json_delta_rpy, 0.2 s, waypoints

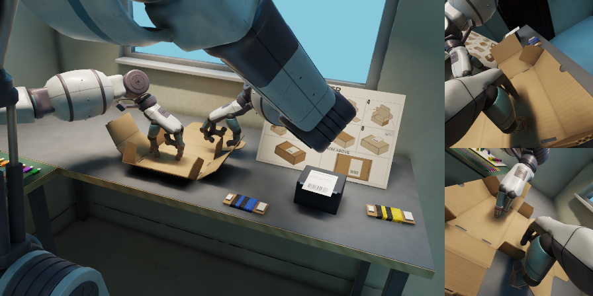R 716 -85 39, 0 0 -100, 7 100 0, 27, tips 24 25 133, 25 91 135, 8 54 93. L 600 63 23, 1 0 -100, -12 99 0, 32, tips 22 -22 153, 22 -94 154, 9 -54 84. Base. Camera -349 -413 575, 86 26 -44, 31 -95 5

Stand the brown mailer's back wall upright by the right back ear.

{"right": {"position": {"x": 1.0, "y": 0.1, "z": -3.4}, "rotation": {"roll": -0.1, "pitch": 0.1, "yaw": -0.1}, "thumb": {"thumb_x": 0.0, "thumb_y": 0.8, "thumb_z": 0.4}, "index": {"index_x": 0.0, "index_y": 0.1, "index_z": 0.0}, "middle": {"middle_x": 0.0, "middle_y": -0.1, "middle_z": 0.0}}, "left": {"position": {"x": -3.0, "y": 1.7, "z": -19.8}, "rotation": {"roll": -0.2, "pitch": 0.4, "yaw": -0.2}, "grip": 0.14, "thumb": {"thumb_x": 0.0, "thumb_y": -4.2, "thumb_z": 0.0}, "index": {"index_x": 0.0, "index_y": 2.9, "index_z": 0.0}, "middle": {"middle_x": 0.0, "middle_y": 0.0, "middle_z": -0.5}}}
